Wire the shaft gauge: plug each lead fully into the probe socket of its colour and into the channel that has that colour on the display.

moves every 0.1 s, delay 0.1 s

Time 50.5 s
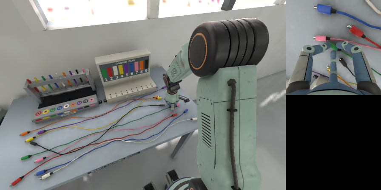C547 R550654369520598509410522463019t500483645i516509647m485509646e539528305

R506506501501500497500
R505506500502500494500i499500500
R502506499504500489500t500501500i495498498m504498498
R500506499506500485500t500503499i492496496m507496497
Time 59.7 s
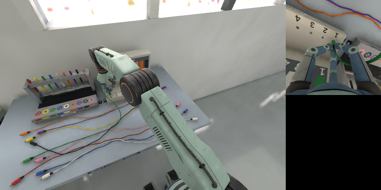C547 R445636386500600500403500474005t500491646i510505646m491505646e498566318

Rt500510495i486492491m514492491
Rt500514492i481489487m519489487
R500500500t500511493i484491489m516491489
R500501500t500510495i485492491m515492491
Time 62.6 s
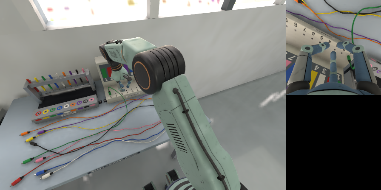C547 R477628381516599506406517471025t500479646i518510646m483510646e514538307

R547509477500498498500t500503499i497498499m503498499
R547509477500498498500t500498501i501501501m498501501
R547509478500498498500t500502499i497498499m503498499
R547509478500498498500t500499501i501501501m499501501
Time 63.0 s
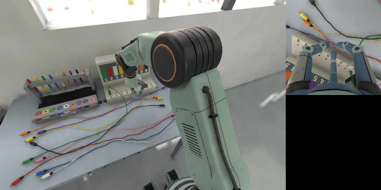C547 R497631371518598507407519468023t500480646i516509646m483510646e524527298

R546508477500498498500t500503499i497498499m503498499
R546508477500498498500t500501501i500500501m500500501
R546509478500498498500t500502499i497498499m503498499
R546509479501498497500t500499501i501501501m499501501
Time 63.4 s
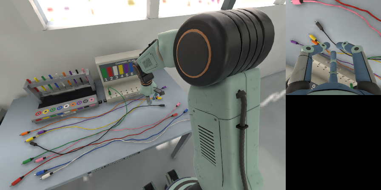C547 R518635361520598508409521465020t500482646i515508646m485509646e532521291

R546510479501498497500t500500501m500500501
R545512480t500500501
R540514483500499498500
R532515487500499497500
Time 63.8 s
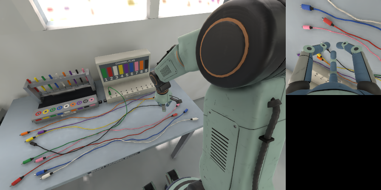C547 R538640352522597510410524463020t500482647i516509647m485509647e537517286

R522512491501499497500
R513508495
R506504498
hold
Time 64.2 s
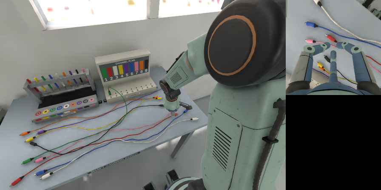C547 R546645349524596511411527462020t500482647i516509647m485509647e538518286

R500500500
hold
hold
R505507503499500501500
R509515505498500502500
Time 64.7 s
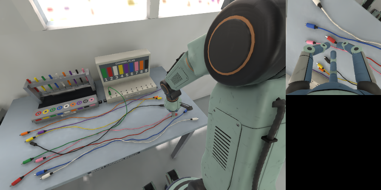C547 R547645349524596511411527462020t500482647i516509647m485509647e539518288

R509519505498500503500
R506518504499500503500
R504514502
R502511500500500501500
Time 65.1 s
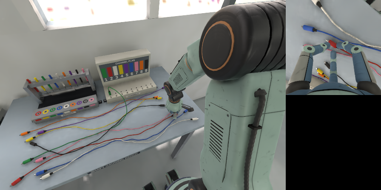C547 R550653350520598508410522461020t500482647i516509647m485509647e539522294

R503506501
R505504501
R505505502501500497500
R504505501502500493500t500498501i499499500m501499500
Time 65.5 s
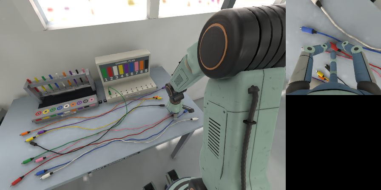C547 R552654351521597509410523462018t500484646i516509647m485509647e540522296

R502505500504501489500t500502499i495497497m506497497
R500505499506501485500t500505498i493496496m508495496
R498505499507500483500
R497505499507500482500i495497498
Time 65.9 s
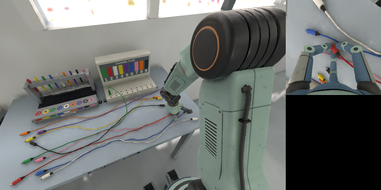C547 R553655351538591516416541464014t500485645i513507645m487507646e534524298

R497504498508500482500t500504499
R498503499508500483500t500506498i494497498m507498497
R499502500505500490500i492497496m509497496
hold
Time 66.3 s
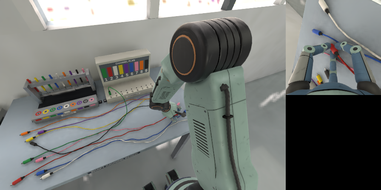C547 R552655351559577525429564470012t500484646i513505645m488505645e527528302

hold
hold
R499491502499500502500
R496481503498501504500t500511495i487494493m513494493
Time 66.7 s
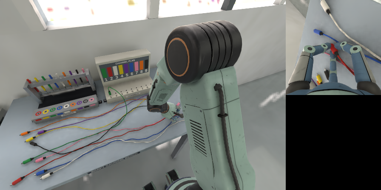C547 R552655351559576525430564470012t500484646i512505644m488506645e528528300

R489472506497501507500i486493493m515493492
R479469508495501510500t500512494i485493492m515492491
R467472512494502513500t500512494i484492491m516491490
R458480515493502515500t500513493i483492490m517491489
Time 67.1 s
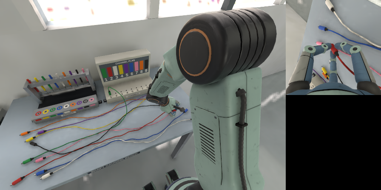C547 R545644354550585519422553468011t500486645i512506645m488506645e531521292

R453487517493502515500m518490489
R452491517494502514500t500514492i482491489m519490488
R452493517494502514500
R452494516494502514500
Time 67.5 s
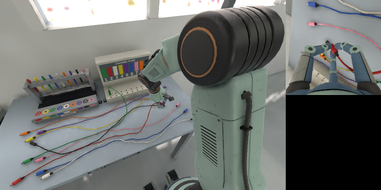C547 R524638361531595509411532467010t500486645i512505644m489506645e529523294

R452494516494502514500
R452494517494502515500
R453494517494501515500
R452494517494501515500
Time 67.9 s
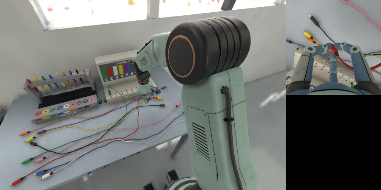C547 R503635368511599500406510467010t500486645i512505644m489506645e525528301

R451495516494502514500
R451495516494502514500
R452496518495502515500
R454498519495502515500
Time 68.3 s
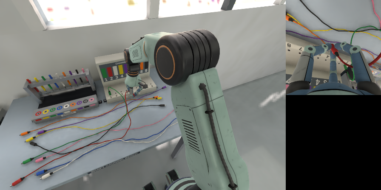C547 R481632375490599491406487469010t500486645i512505644m489506645e520537309

R456501521495502515500
R457504524495502515500
R465508526495501513500
R475511525496501510500
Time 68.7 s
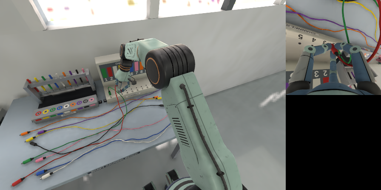C547 R461632384469594485410466473010t500486645i512505644m489506645e516552320

R484511520498501507500
R491508512499501505500
R496504505
hold
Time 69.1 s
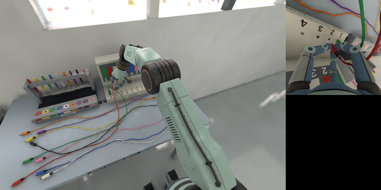C547 R454636392460590482413456475010t500486645i512505644m489506645e514562325

R500500501
hold
hold
hold
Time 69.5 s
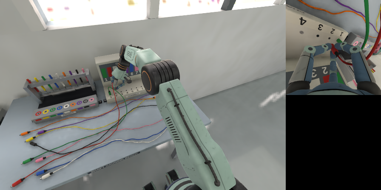C547 R454636392460590482414456475010t500486645i512505644m489506645e514562325

hold
R502506496500501500500
R503512492
R501511495
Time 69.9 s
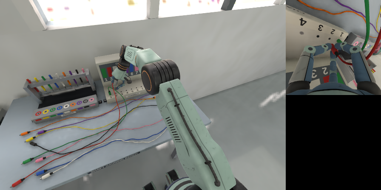C547 R455638391459590483413456476010t500486645i512505644m489506645e515560324

R499508499
R498507501
R498507500500500499500
R499507500501501497500
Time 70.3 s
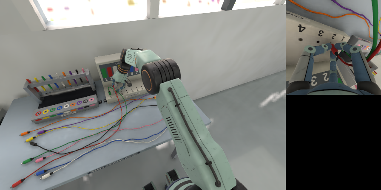C547 R454641390460590483413456476010t500486645i512505644m489506645e514561325

R499508500502501495500
R499509500502500493500
R500511500502500492500
R500510500501500494500
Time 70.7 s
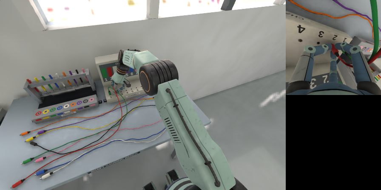C547 R454643390466593485410464475010t500487644i512506644m489507645e511562324

R500509500500500496500
R500508500500500498500
R501508500
hold
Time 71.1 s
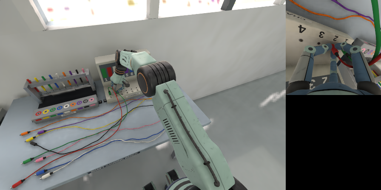C547 R454643390470594487409467475010t500487644i512506644m489507644e511562324

hold
R500505500t500511495i484492491m516490491
R500501500500500500500t500504498i492496496m507495496
R500500500t500496501i502502501m497501501
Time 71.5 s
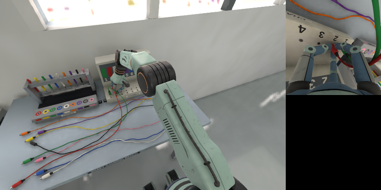C547 R454643390470594487409467475010t500486645i512506644m489507645e511562324

R500499500500500498500t500494502i505504502m494503502
R500495500502500494500t500493502i505505502m493504502
R500492500505501490500t500496501i505504502
R499489499506501487500i502502501m498501501
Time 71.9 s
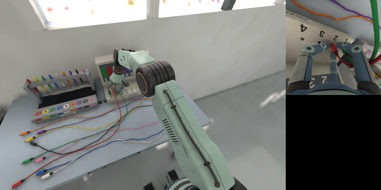C547 R454641390478597490406476475024t500480647i517510646m483510647e509561322

R499488499506500486500
R497489499506500486500i499500500
R497490498506500487500
R498494498503500492500
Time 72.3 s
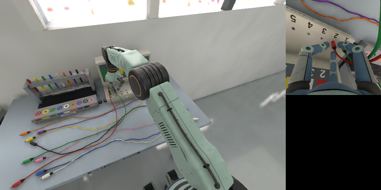C547 R454637390497600499404497474025t500480647i517510647m482510647e503561319

R499497500501500497500
hold
Rt500505500i496497500m505497500
hold
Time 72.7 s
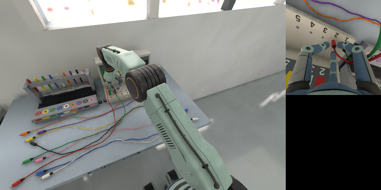C547 R454636390500600500404500474023t500481647i516510647m483510647e502562319

Rt500505500i495497500m506497500
Rt500505500i495497500m506497499
Rt500505500i495497500
Rt500502500i497498499m503498499
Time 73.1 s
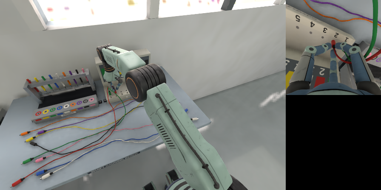C547 R454636390500600500404500474008t500488647i511506647m490506647e502562319

Rt500507497i491495495m510494495
Rt500512493i484491489m516490490
Rt500513493i482490488m518490488
Rt500509495i485493491m515492491
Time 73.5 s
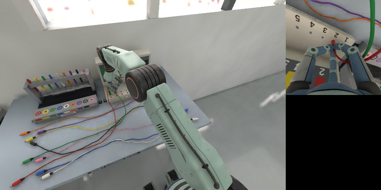C547 R454636390500600500404500474001t500492645i509504646m492504646e502562319

R500500500t500509495m515492490
Ri485492490
R500501500
R500504500
R500507500t500507496i487494492m513493492
R500510500t500509495i485493491m515492491
R500513500t500510494i483492489m517491489
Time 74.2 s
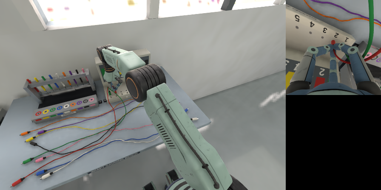C547 R454637390500600500404500474001t500492645i508504645m492503645e502562319

R500513500t500512494i482491488m519490488
Rt500513493i481490487m520490487
Ri480490487
R500512499
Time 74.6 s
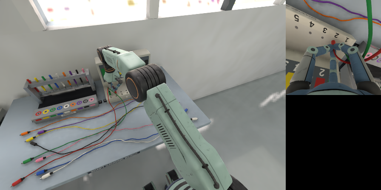C547 R454637391499600500404500474001t500492644i508503645m492503645e502562319

hold
hold
R500506499t500511494i483492489m517491488
R500501499t500501498i493498495m506497495
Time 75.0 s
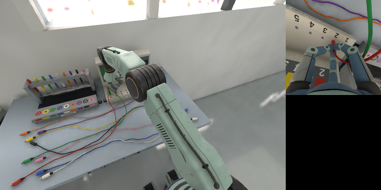C547 R454637390500600500404500474001t500492644i508503645m492503645e502562319

R500499499t500490501i506505500m493505500
R500497499t500487503i511508502m489508502
R504489500t500487503i512509502m488509502
R509481502501500499500t500494502i508505502m492505502
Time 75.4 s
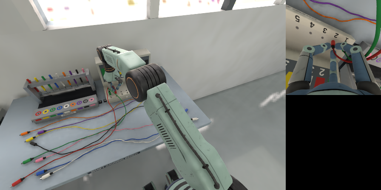C547 R455635390500600500404500474023t500480647i517510646m483510646e503561318

R520477505502500495500t500498500i503502501m497501501
R531479505502500491500
R540486499502501490500
R547494491502502492500t500502499i498499499m502499499
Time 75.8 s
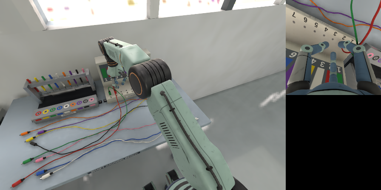C547 R467626391511599503404511474029t500478647i520512647m480511647e507554316

R549499485501502495500t500501500i499499500
R548503481501501496500i498499499m502499499
R546506480500501497500t500503499i495497498m506497498
R546506479500502498500t500501500i499500500m500500501
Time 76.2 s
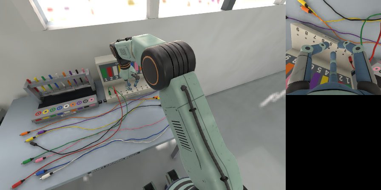C547 R488627383516599504404517476024t500480646i517510646m483510646e517538308

R547506478500502498500t500500501m499501501
R547507478500502498500t500499501i501500501m499501501
R546507478
R547507479500502498500t500502500m501499500
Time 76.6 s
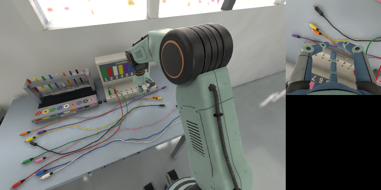C547 R509630374518598504404518479024t500480647i517510646m483510647e527528300

R547507479500502498500t500501500m501500500
R545507479500502498500t500502499i499500499m501499499
R546507478500502498500t500500499i499500500m501500500
R547507478500502498500
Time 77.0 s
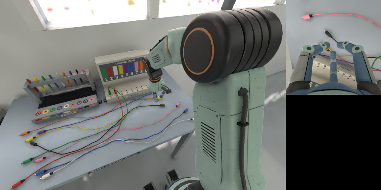C547 R529633364520598504404521482021t500482646i516510646m484509646e534522293

R547507478t500500501
R546507479499502498500
R547507479500502498500
R547508479500502498500t500501500m501499500
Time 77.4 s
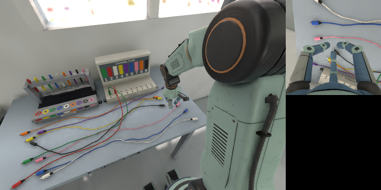C547 R550637355522598504404522484021t500481647i516510646m484510647e540518287

R547509479500502498500i499499500m500499500
R545511481500502497500
R540513483
R532514487500501498500
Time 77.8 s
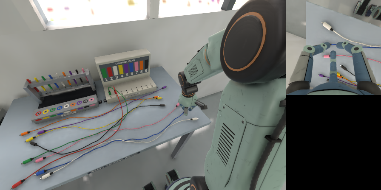C547 R569641346524597503404524487020t500482647i516509646m484509647e544517286

R522511492500501498500
R514507495500501498500
R507503498
hold
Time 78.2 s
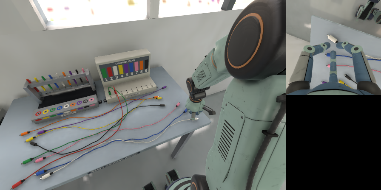C547 R576645343526597503404526488020t500482647i515509646m484509647e546517287

R500500500
hold
hold
R502508500500502501500
R505516499500504502500
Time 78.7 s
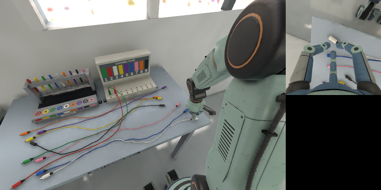C547 R576645344526596503404526488020t500482647i515509646m484509647e547518289

R506519499500503503500
R506517500500501503500
R504514500500500502500
R502511501
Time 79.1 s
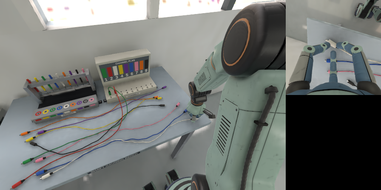C547 R578653343522597502403522492020t500482647i515509646m484509647e549521295

R503506500
R505505500
R506505500500500497500t500498501
R505506500500500493500t500497502m501500500
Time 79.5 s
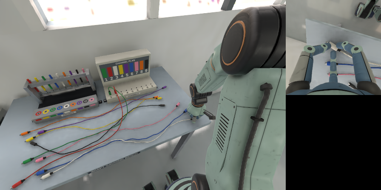C547 R580654344523597502403523492017t500486645i515509646m484509647e550522296

R502506499500500488500t500500501i495497498m505497498
R499506499501500484500t500503499i493496497m508496497
R497506500502500482500
R497506500502500481500i496498498m505498498
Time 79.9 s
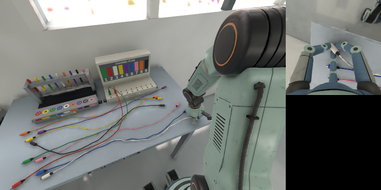C547 R581655343542591503409542492014t500485645i513507645m487507646e545524299

R498505500502500481500
R498504500502500482500t500504499i496498498
R499503501501500489500t500506498i495498498m505499498
Rt500507497i494498497m506498497
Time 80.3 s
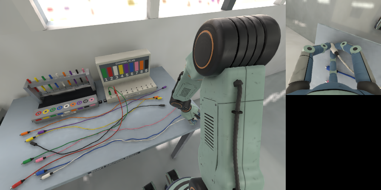C547 R580655343564577506423564493013t500484646i513505645m488505645e539528304

hold
hold
R499492501500500502500t500509496i490497496m509496496
R496481503500500505500t500510495i489496495m510496495
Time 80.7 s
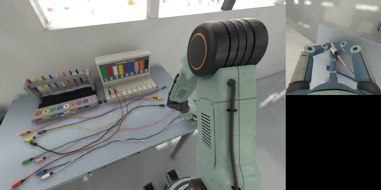C547 R580655343564576505424565493012t500485645i513506644m488506645e539527303

R489472506499499508500t500510495i489494494m511494494
R480469509499498510500t500510495i488493493m512493493
R468474512499498512500t500510495i487493493m513492492
R458481516498498513500t500511494i486492492m514491491
